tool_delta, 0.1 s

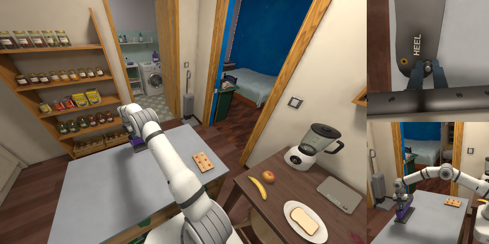R -373 641 657, 0 100 -1, 65 -1 -76, 15. Base. Camera 791, 0 61 79, 100 0 0

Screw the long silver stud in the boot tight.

R501501499500500556485 B500500500
